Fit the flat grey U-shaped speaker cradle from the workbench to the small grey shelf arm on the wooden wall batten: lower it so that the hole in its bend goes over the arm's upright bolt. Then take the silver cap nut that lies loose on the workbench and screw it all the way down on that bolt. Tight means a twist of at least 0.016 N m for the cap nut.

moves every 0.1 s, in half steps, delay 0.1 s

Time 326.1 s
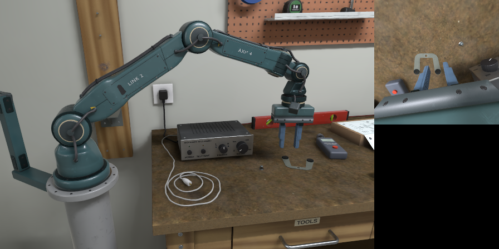C520 R579591433499600494401500513033

R505530506
R503514503
R501504503500500500500
hold
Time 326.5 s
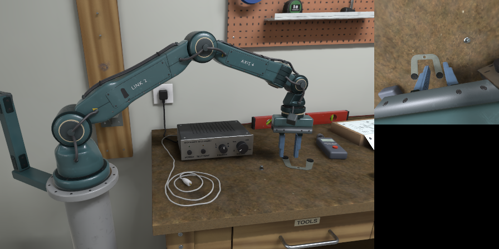C520 R580598434499600493401500516033

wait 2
R500502500
R500506500
R500508500
R500510500
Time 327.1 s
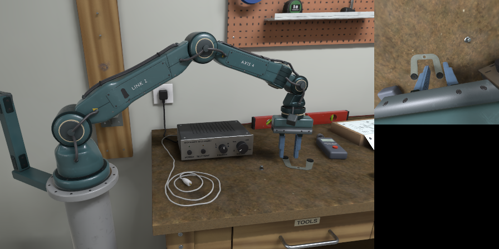C520 R580599434499600493401500516033

R500510500
R498510499500502500500
R500510500
R500510500
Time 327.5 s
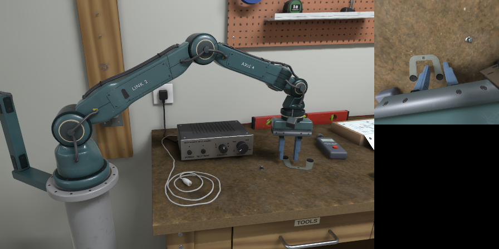C520 R580601434499600493401500517033

R500510500
R500510500
R500510500
R500508500
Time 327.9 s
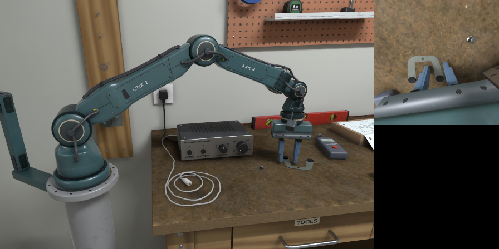C520 R580603434499600493401500517033

hold
R500504500
R500504500
R500504500
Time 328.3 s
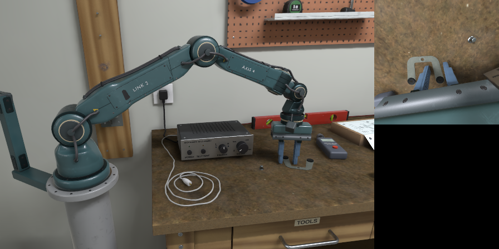C520 R580604434499600493401500517033

R500504500
R500504500
R500506500
R500500500
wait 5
R500500500500500500478
hold
hold
hold
hold
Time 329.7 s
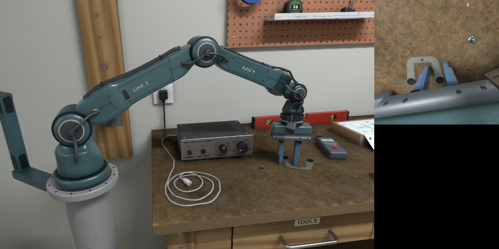C520 R580605434499600493401500517033

hold
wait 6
R500492500
R500480500
R500460500
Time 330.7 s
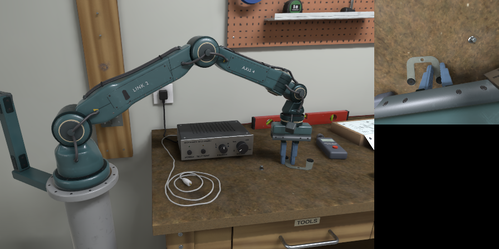C520 R580604434499600493401500517019

R500442500500498500500
R496420501500490500500
R487406502500482500500
R470402508501468503500
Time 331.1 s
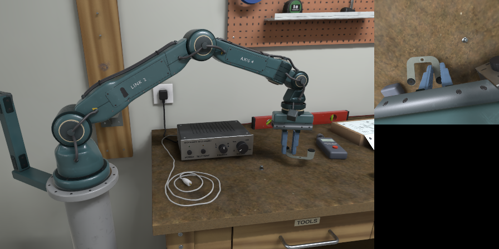C520 R579593434499600493401500514019

R455406511501454503500
R440424513501444503500
R431442514501440503500
R426462517501440503500
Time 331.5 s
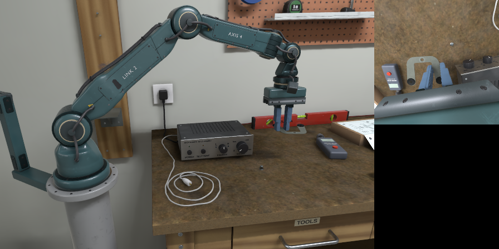C520 R571575436500600494401499485019

R421474519501438503504
R416484520501438503500
R416490520501440503500
R414492521501440503500
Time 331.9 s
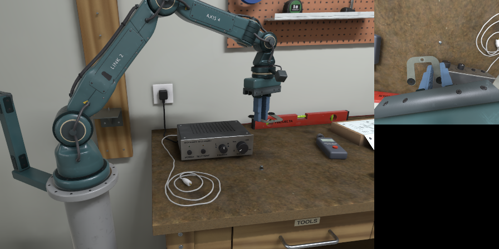C520 R555569440501600495417498445018

R414494521502438501500
R414496521502438501500
R414496521501438503500
R414494521501438503500
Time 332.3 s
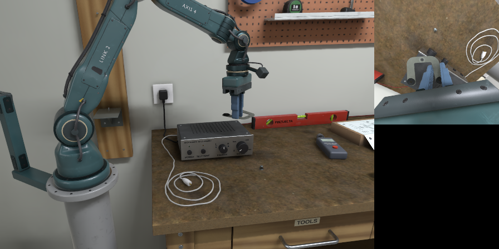C520 R538567444502600497448499415018

R414494521502440501500
R411496523502440501500
R411496523500440500500
R411494523500438500500
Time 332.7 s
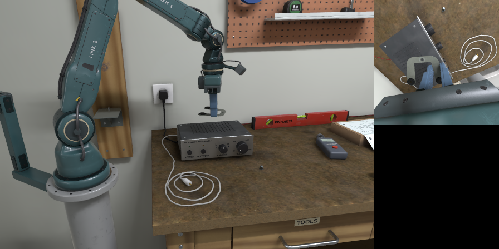C520 R520566449503600499489499401018

R411494523502438501500
R409496522502438501500
R409496522502440501500
R407494521500440500500
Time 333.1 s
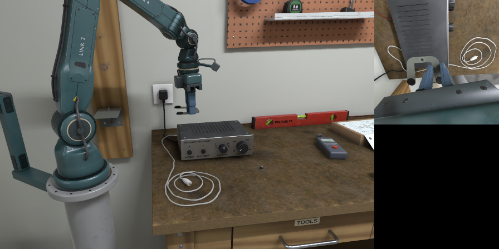C520 R501566453504600501533499405019

R407494521500438500500
R407496521502440501500
R407496521502440501500
R406496521502438501500
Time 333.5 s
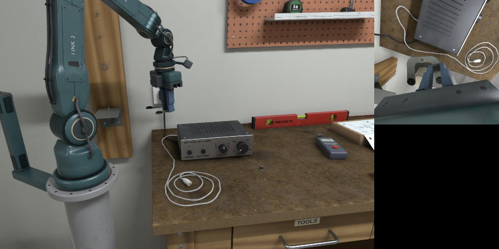C520 R483565458504600502569499428019

R407494521502438501500
R407494523502438501500
R408496526502440501500
R409498530502440501500
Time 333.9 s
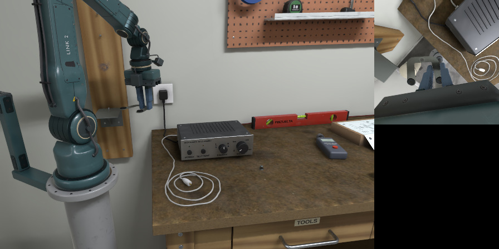C520 R463563462502600505594499465019

R410498539502440501500
R414500555502442501500
R416504568501448503500
R430508583501460503500
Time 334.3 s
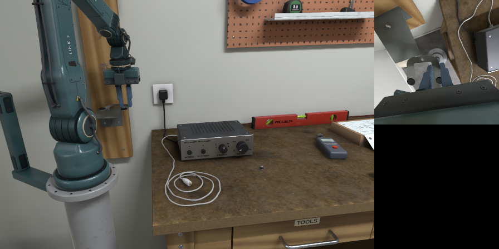C520 R445563470500600506600499506019

R449510589502472501500
R472510583500486500500
R487508569
R495506549
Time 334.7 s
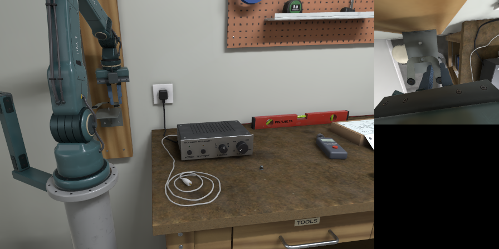C520 R434565487499600506596500528019

R497504530502500501500
hold
hold
hold
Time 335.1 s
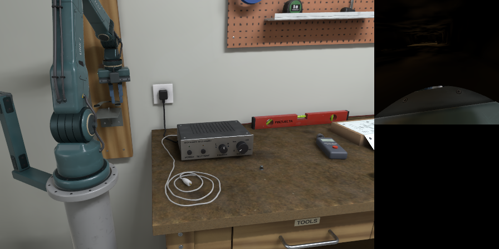C520 R433566494498600507596500528019

R500500500
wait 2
R498502499
R494504498
R492508498
R492512500500502500500
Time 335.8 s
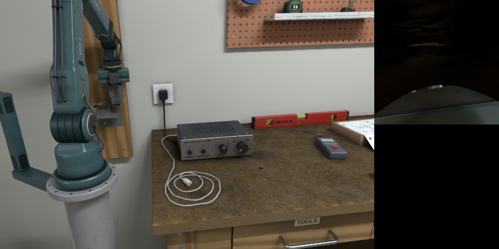C520 R432567494498600507596500528019

R494516500
R496516499
R499514497
R500510500
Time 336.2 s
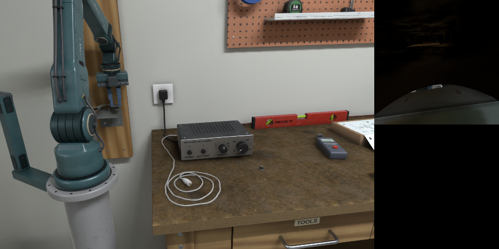C520 R431570494498600507596500527019

hold
hold
hold
R500502500
R500504500
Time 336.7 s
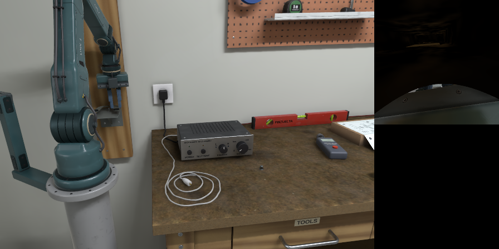C520 R431571494498600507596500527019

R501506498
R501506498
hold
R500504500
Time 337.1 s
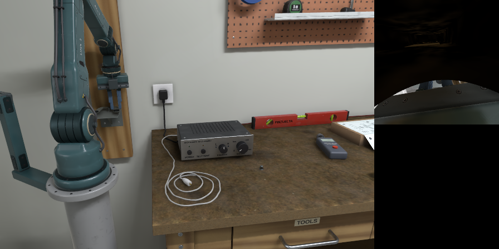C520 R431572494498600507596500527019

R500504500
R500506500
R500508500
R500508500
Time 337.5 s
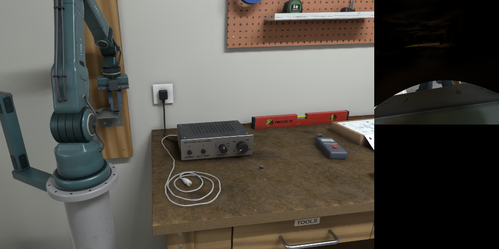C520 R431573494498600507596500527019

R500506500
R500504500
R500504500
R499504502
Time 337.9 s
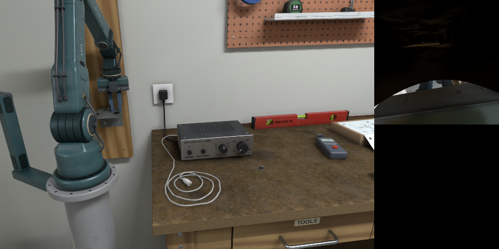C520 R431574494498600507596500527019

R499504502
hold
R500500500
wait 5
R500500500500500500510
hold
hold
hold
hold
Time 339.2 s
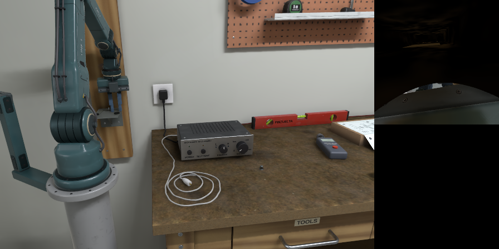C520 R431575494498600507596500527019

hold
hold
R500496500
R501490498
R502482494
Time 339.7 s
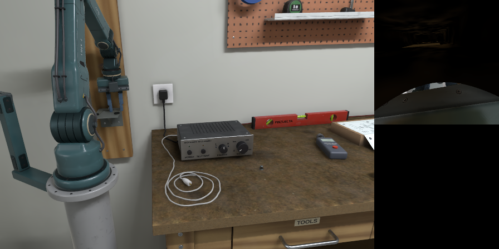C520 R431574494498600507596500527029

R502478488
R502480486
R502486488
R500494492
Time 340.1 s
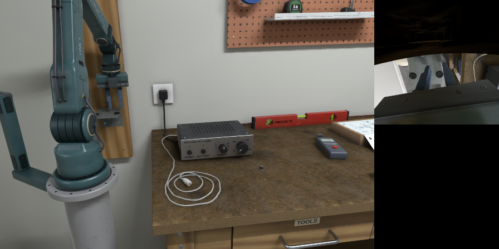C520 R432570492498600507596500527029

hold
hold
hold
R502498492500500500496
R504498480
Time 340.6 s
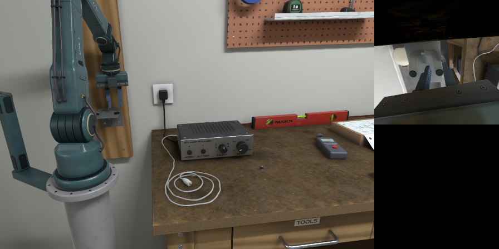C520 R432570491498600507596500527029

R506496462
R512494447500504500500
R530492430502510501500
R552494420504516499500
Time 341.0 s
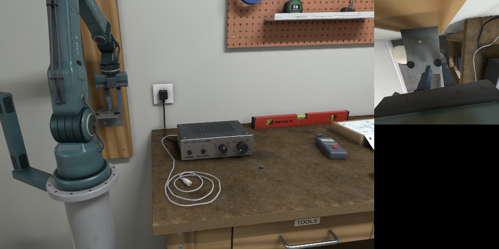C520 R434568482498600507597500525025

R576496417509526499500
R596498421511536499500
R609500431511542497500
R617502440510544495500
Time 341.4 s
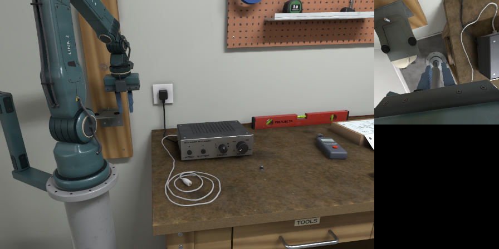C520 R450568466501599514600499505025

R621504448511544491500
R625504449511546491500
R624504451509546490500
R622504452507544490500
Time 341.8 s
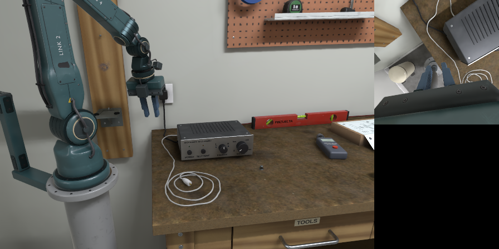C520 R474568455510597520596495474025

R626504451507544490500
R624504451509544490500
R624504451510544488500
R625506449510544488500
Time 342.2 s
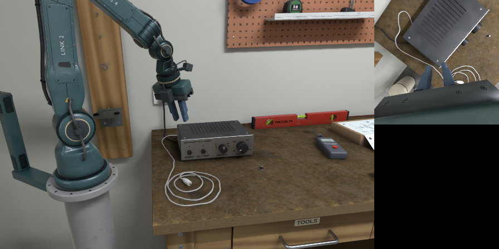C520 R499569445523595521583492445025

R622506450509544490500
R624506451509544490500
R624512453511544491500
R619520455513542492500
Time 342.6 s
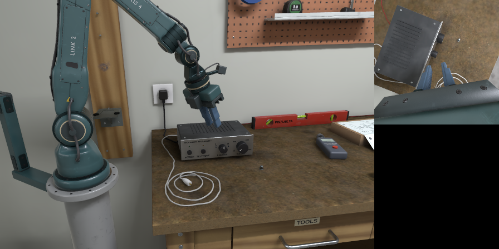C520 R524571434535592518562492422025

R617538459513540492500
R609556465513536492500
R589574477513528493500
R566580489510520495500
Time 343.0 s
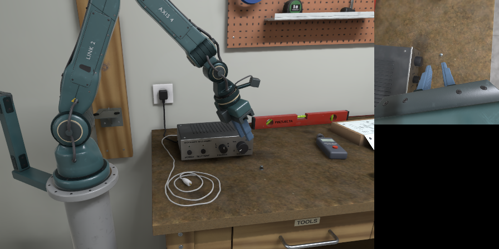C520 R547579426545588516539497408025

R542578500505512497500
R525566506
R513546506
R507528504
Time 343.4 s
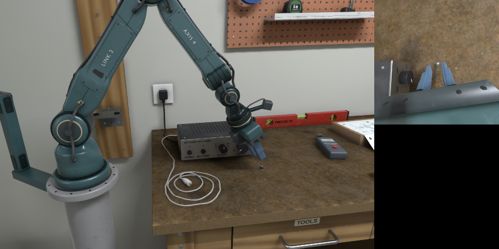C520 R555594426547587516532500405025

R504512501
hold
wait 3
R499502502
R501504503
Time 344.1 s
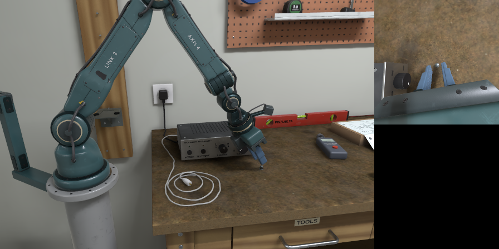C520 R555597426547587516532500405025

R503510503
R506514502
R507518504
R509520505
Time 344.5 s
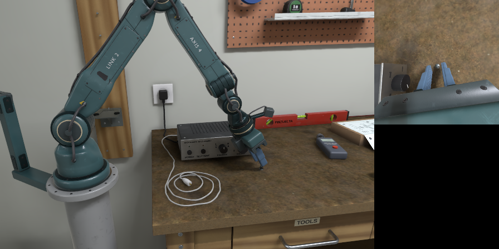C520 R556599426547587516532500405025

R511518505503500499500
R510516503
R506510502
R504506501
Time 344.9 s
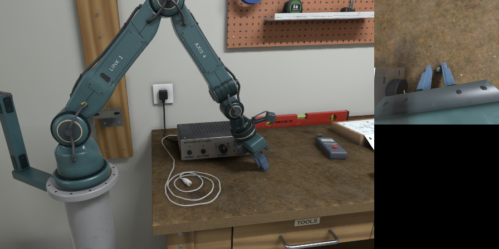C520 R558602427548586517532500405025

R502504501
hold
hold
hold
R500500500498500499482
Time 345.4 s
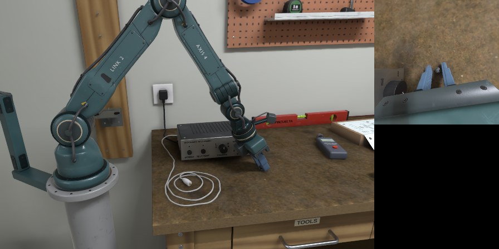C520 R559603427548586517532501405025

hold
hold
hold
hold
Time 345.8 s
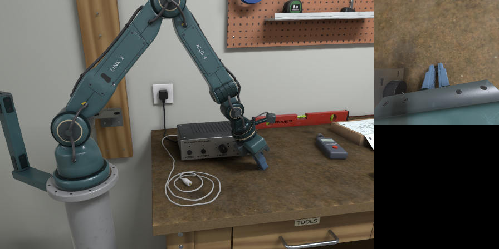C520 R559603427548586516532500405009

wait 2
R496492499
R495480496
R489462495
R483446495
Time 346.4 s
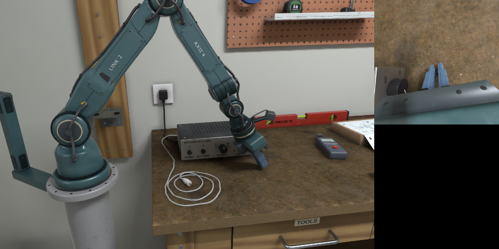C520 R558600427548586516532500405009

R472426496499496502500
R460412500497490501500
R441406509494478498500
R422410522492468498500
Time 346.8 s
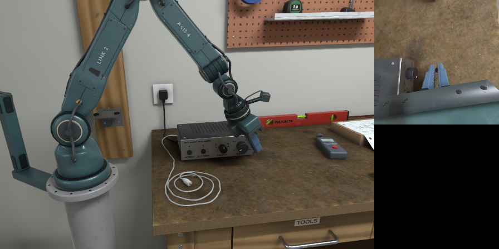C520 R551585427547587517536499407009

R406428532490460497500
R399446542490456497500
R394464551492454498500
R390478556494454498500
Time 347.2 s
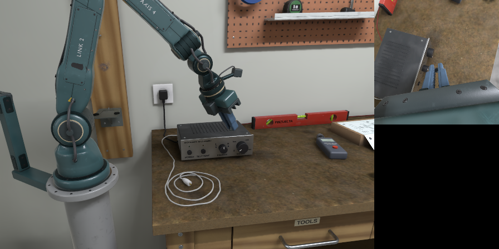C520 R532571433543587524561492421009

R390488558496452499500
R390492556498452499500
R390494556500452500500
R390492556500452500500
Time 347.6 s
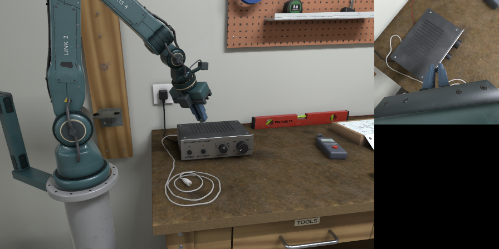C520 R510568445534587535583489445009

R393492555500452500500
R393492555501454503500
R394494553501454503500
R393494555501452504500
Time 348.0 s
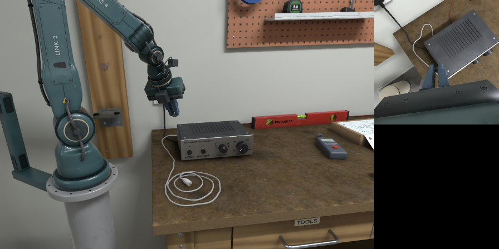C520 R487567456521587544596490476009

R394494553501452504500
R394492553503452505500
R394492553503452505500
R396492551502454507500
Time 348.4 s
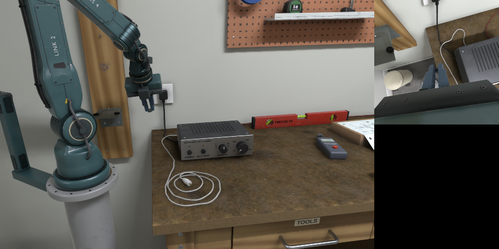C520 R466565467502587549599492509009

R395492553500454506500
R395494555501452504500
R396496560501454504500
R396498564501458504500
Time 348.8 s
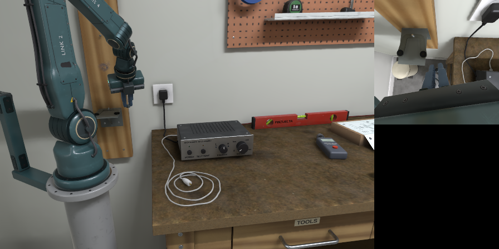C520 R444564478484587547591495541009

R406500567498468506500
R420504567498478506500
R442510564498488506500
R461512557
